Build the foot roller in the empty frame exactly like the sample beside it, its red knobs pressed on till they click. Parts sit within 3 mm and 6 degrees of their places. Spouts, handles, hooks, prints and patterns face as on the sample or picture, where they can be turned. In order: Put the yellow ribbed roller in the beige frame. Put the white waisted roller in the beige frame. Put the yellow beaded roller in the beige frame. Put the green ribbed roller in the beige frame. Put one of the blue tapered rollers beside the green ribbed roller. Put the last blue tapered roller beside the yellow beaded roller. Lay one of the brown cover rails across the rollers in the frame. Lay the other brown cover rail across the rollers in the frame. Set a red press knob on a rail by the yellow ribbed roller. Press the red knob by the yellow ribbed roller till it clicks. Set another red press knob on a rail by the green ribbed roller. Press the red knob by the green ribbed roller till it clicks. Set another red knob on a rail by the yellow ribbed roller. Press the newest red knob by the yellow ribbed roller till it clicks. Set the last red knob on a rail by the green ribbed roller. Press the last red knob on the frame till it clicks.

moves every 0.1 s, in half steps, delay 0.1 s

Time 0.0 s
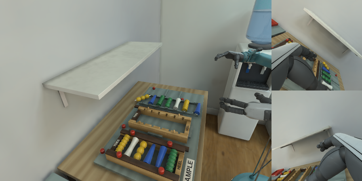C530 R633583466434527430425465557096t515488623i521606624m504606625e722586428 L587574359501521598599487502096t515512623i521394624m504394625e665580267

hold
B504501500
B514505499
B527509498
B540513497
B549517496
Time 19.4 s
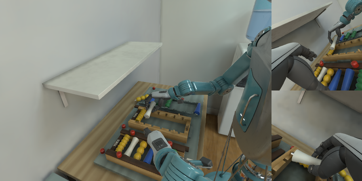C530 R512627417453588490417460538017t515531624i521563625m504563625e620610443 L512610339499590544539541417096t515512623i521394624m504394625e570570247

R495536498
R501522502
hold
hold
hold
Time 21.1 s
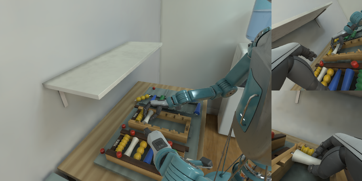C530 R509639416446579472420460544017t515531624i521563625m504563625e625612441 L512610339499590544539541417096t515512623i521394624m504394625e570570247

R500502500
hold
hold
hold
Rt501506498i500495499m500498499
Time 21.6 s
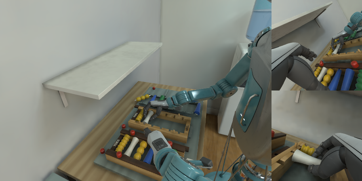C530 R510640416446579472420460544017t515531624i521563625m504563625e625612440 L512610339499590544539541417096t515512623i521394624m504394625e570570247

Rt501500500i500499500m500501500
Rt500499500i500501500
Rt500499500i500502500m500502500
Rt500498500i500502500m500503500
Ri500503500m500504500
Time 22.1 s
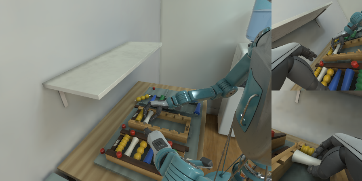C530 R510640416446579473420460544020t514529624i521564625m504564625e625612440 L512610339499590544539541417096t515512623i521394624m504394625e570570247

Rt500498500i500502500
Ri500501500m500504501
R500496500
R502490499m499504501
R504474499499502498500
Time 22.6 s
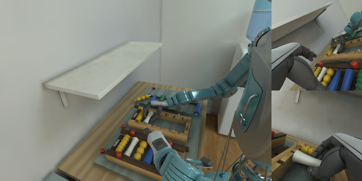C530 R510639416446579473420460544025t514527624i522567625m504566624e625612440 L512610339499590544539541417096t515512623i521394624m504394625e570570247

R506452498499506496500m500499500e495494510
R505440509500512494500t501499500e488494508
R499444528499520490500i500501500e479490507
R493458553497526486500t501494500i500506500m500505500e472484518
R490476575499528485500m500506500e469474538
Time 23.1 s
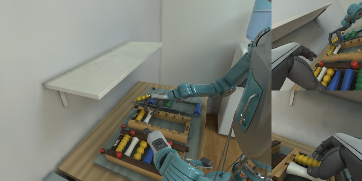C530 R511628419447582477422464551026t515526624i522567625m504567625e623611442 L512610339499590544539541417096t515512623i521394624m504394625e570570247

R488492593499528485500e471474539
R486498602499530484500e474476528
R486498600499530484500e473478520
R488498599499530484500
R486500602499528485500
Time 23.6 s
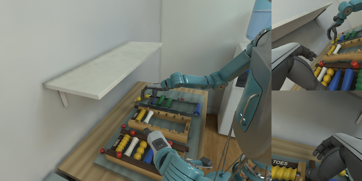C530 R508625443455588488434475571037t515521624i522573625m504573625e615605450 L512610339499590544539541417096t515512623i521394624m504394625e570570247

R486500602499528485500
R486504596499528485500
R489510584500526487500
R491524566499520490500
R493540542500512494500
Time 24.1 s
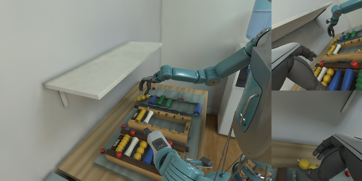C530 R505626469465594497451484586037t515521624i522573625m504573625e607598453 L512610339499590544539541417096t515512623i521394624m504394625e570570247

R496544520501506497500
R500538506
R500524500500500500500
R500510500
hold
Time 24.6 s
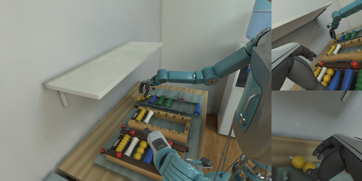C530 R504636475468595499456486589037t515521624i522573625m504573625e604597452 L512610339499590544539541417096t515512623i521394624m504394625e570570247

hold
R500504500
R500510500
R498518501
R498522501
R497524499e498498501
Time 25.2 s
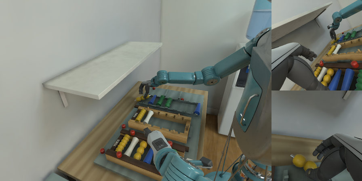C530 R504638475468595499456486589037t515521624i522573625m504573625e604597451 L512610339499590544539541417096t515512623i521394624m504394625e570570247

R500524500
R499518503
R498512501
hold
hold
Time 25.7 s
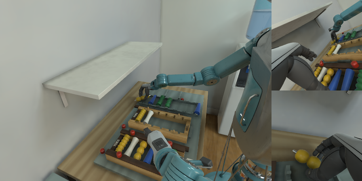C530 R504643475468595499456486589037t515521624i522573625m504573625e604597451 L512610339499590544539541417096t515512623i521394624m504394625e570570247

Rt500503500i500497500m500497500
Rt500505500i500495500m500495500
Rt500505500
Rt500505500i500495500m500495500
Rt500504500i500495500m500495500
Rt500499500i499500500m500495500
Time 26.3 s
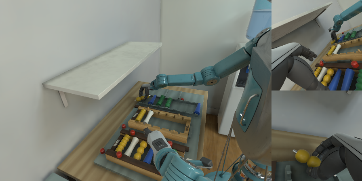C530 R504643475468595499456486589028t515525624i522568626m504568625e604597451 L512610339499590544539541417096t515512623i521394624m504394625e570570247

Rt500503499i499498499m500500499
Rt500510498i499495498m500499499
Rt501515496i500491498m500498499
Rt501515496i500491498m501496499
hold
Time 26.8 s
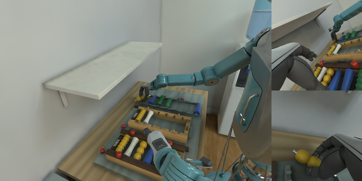C530 R504643475468595499456486589025t515527624i521566625m504567625e604597451 L512610339499590544539541417096t515512623i521394624m504394625e570570247

R500492500i499490497m500495498
R500478500501498502500
R502454499503492503500
R504438494506486504500
R507434477506480506500
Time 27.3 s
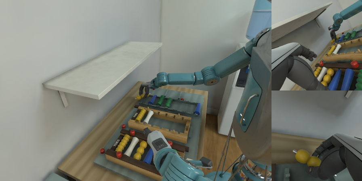C530 R504638475467594499454485588024t515527624i521566625m504566625e605597452 L512610339499590544539541417096t515512623i521394624m504394625e570570247

R514444453509476508500
R521464425510474509500
R525484407510472511500e542526498
R526494398510472511500e540526493
R528496395508474510500e533526486
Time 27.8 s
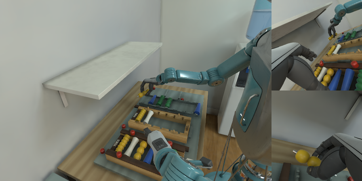C530 R507626463461592499440475576024t515527624i521566625m504566625e614602455 L512610339499590544539541417096t515512623i521394624m504394625e570570247

R529498393508474510500e530524483
R529498393510474509500
R527496394510472509500
R528498395510472509500
R525504400508474510500
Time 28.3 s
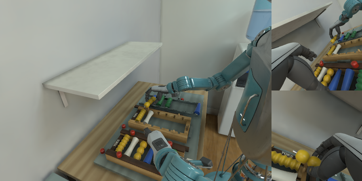C530 R515625432452588496425462554024t515527624i521566625m504566625e622608450 L512610339499590544539541417096t515512623i521394624m504394625e570570247

R525510411507478508500e516514480
R518526435506484506500e514510485
R511542458504488505500
R504544480
R502534493
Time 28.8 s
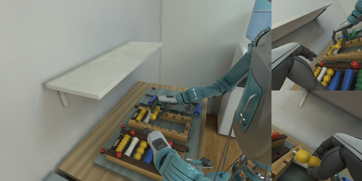C530 R520629412447585493420453538024t515527624i521566625m504566625e627611445 L512610339499590544539541417096t515512623i521394624m504394625e570570247

R500518500
hold
hold
hold
R500502500
R500504500
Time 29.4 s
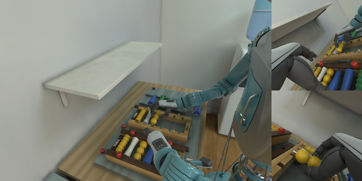C530 R520635410447584492420453537024t515527624i521566625m504566625e628612443 L512610339499590544539541417096t515512623i521394624m504394625e570570247

R500508500498502501500
R500512500
R500516500
R500516500
R500512500
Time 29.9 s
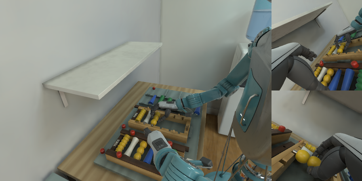C530 R520637410447584492420453538024t515527624i521566625m504566625e629613442 L512610339499590544539541417096t515512623i521394624m504394625e570570247

R500508500
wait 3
Rt500507498i500495499m500498499
Rt501500500i500499500m500499500
Rt500499500i500501500m500501500
Rt500499500i500502500m500502500
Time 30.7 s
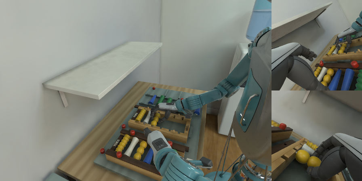C530 R520639410446584492420453538025t515526624i521566625m504566625e629613442 L512610339499590544539541417096t515512623i521394624m504394625e570570247

Rt500499500i500502500m500503500
Rt500498500i500503500m500503500
Rt500498500
Rt500498500i500502500m500502500
hold
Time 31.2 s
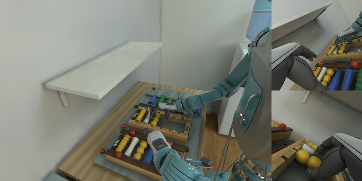C530 R520639410446584492420453538031t515524624i521569625m503570625e629613442 L512610339499590544539541417096t515512623i521394624m504394625e570570247

Ri500501500
R500496500m501501500
R504488499
R506472498499500498500
R508452499500500494500e488492515
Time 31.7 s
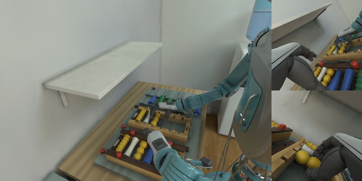C530 R520638410446584492420453538034t515522624i521571625m504572625e629613442 L512610339499590544539541417096t515512623i521394624m504394625e570570247

R508442512502502489500e479486524
R509446533504504482500
R513460557505504477500
R517478579504502475500
R519492593504502475500
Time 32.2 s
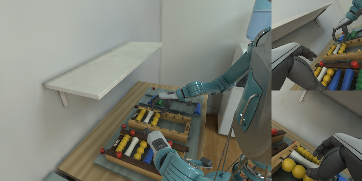C530 R523626417457590495416462539034t515522624i521571625m504572625e625609449 L512610339499590544539541417096t515512623i521394624m504394625e570570247

R519498599506504475500e503466564
R520498601506504475500
R520498601504504475500
R520502597504504475500
R519508593505504477500
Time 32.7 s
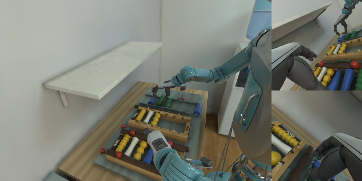C530 R530625443479598500410481540034t515522624i521571625m504572625e626601464 L512610339499590544539541417096t515512623i521394624m504394625e570570247

R515520575504504482500
R511534551502502487500
R505540528502500493500
R501536510501500497500
R501524502
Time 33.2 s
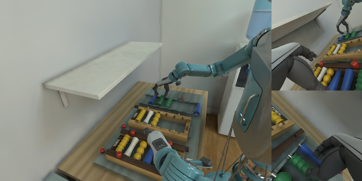C530 R534630459493600502409493542034t515522624i521571625m504572625e628597470 L512610339499590544539541417096t515512623i521394624m504394625e570570247

R499510498
hold
hold
hold
R500504500
R500510500
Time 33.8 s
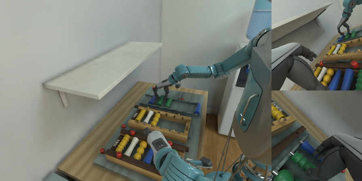C530 R534634460494600503409493542034t515522624i521571625m504572625e629598470 L512610339499590544539541417096t515512623i521394624m504394625e570570247

R498516501500502500500
R497522499
R499526498
R500524500
R498518501e501500502
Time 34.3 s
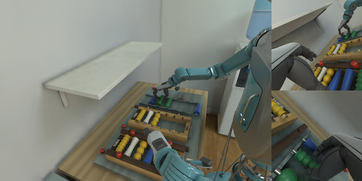C530 R533638460494600503410493542034t515522624i521571625m504572625e629599468 L512610339499590544539541417096t515512623i521394624m504394625e570570247

R500512500
hold
hold
Rt500502500i500497500m500498500
Rt500505500i500495500m500496500
Ri500495500
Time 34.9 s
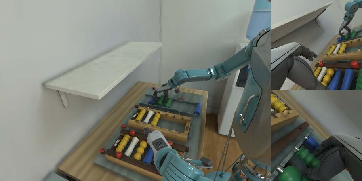C530 R533642460494600503410493542034t515523624i521571625m504572625e629599468 L512610339499590544539541417096t515512623i521394624m504394625e570570247

Rt500499500i500499500m500496500
Rt500502499i500498499m499500500
Rt501509498i500495498m500499499
Rt501515497i500492498m500498499
Rt501515497i500491498m500496499
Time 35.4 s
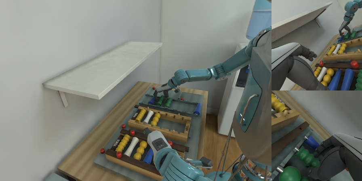C530 R533642460494600503410493542028t515525624i521568625m504569625e629599468 L512610339499590544539541417096t515512623i521394624m504394625e570570247

hold
R500492500i499490498
R500480500
R500458500499500496500
R500440494498500494500
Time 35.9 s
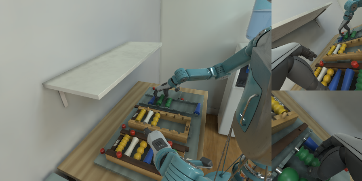C530 R534639460494600503410493542027t515526624i521568625m504569625e629599469 L512610339499590544539541417096t515512623i521394624m504394625e570570247

R505436473497500492500
R510446450497500491500
R517466426494500489500
R523486407494500489500
R526496398496500489500
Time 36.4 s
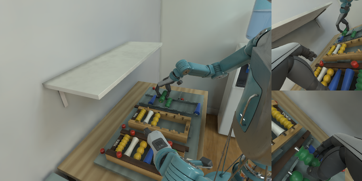C530 R537626448502600499409502542027t515526624i520568625m504568625e623597468 L512610339499590544539541417096t515512623i521394624m504394625e570570247

R526496396496500489500
R526496396494500489500e467514454
R526496396494498489500
R526496398496498489500
R526498396496500489500e463506447
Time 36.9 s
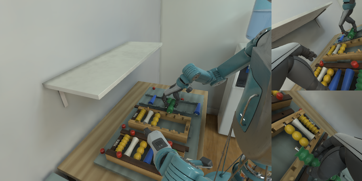C530 R544625420511599495410512542027t515526624i520568625m504568625e615602456 L512610339499590544539541417096t515512623i521394624m504394625e570570247

R525502400495500491500e459490466
R523508412495500491500e457480481
R516526435496500493500e466480495
R509540459e480484505
R504540482e496494506
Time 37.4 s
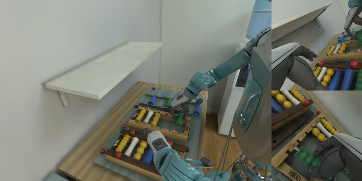C530 R550629397518598492411520541027t515526624i520568625m504568625e604599447 L512610339499590544539541417096t515512623i521394624m504394625e570570247

R502532495499500498500
hold
R501506502
hold
hold
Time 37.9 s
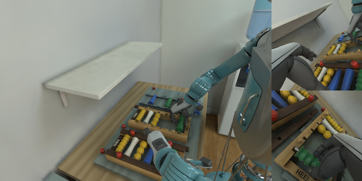C530 R550634396519598492411521541027t515526624i520568625m504568625e604599448 L512610339499590544539541417096t515512623i521394624m504394625e570570247

R500500500
R499504498
R499510498
R499512498
R500514500
R501516502500502500500
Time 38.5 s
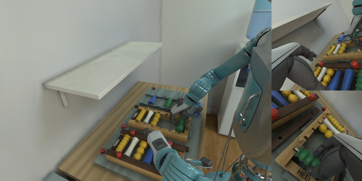C530 R550636396519598492411521541027t515526624i520568625m504568625e605600448 L512610339499590544539541417096t515512623i521394624m504394625e570570247

R499512503
R498508501
Rt500513497
hold
hold
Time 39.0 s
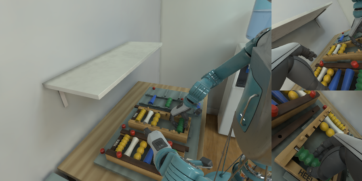C530 R550639396519598491412521542027t515526624i520567625m504568625e606600447 L512610339499590544539541417096t515512623i521394624m504394625e570570247

hold
hold
Rt500507498i500495499m500498499
Rt501500500i500499500m500499500
R500496500t500499500i500501500m500501500
R498486501t500499500i500502500m500502500
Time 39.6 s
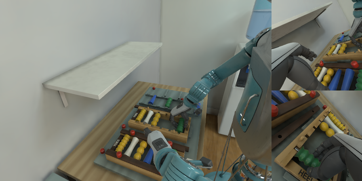C530 R550639396519598491412521542028t515525624i520568626m504569625e606600447 L512610339499590544539541417096t515512623i521394624m504394625e570570247

R498472501501492502500i500501500
R497460499503482503500
R498454501506468506500i500501500m500499500
R503454501508454510500m500499500
R511464509509442514500e502468554
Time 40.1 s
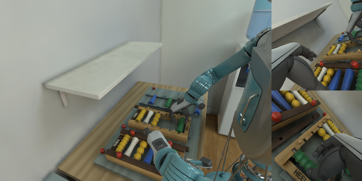C530 R549631396517598496406518531031t515524624i521569626m504570625e604597450 L512610339499590544539541417096t515512623i521394624m504394625e570570247

R521478518512438515500
R530490526512436515500
R538500529511436513500
R539504533511436513500
R539504533511436513500
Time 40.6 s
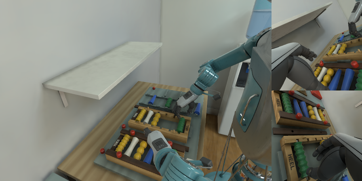C530 R555625402501599512403504476031t515524624i521570626m504569625e610590467 L512610339499590544539541417096t515512623i521394624m504394625e570570247

R540504535511436513500
R540504535512436515500e559446567
R540506535511436513500
R538506536510436511500
R535504534512436504500
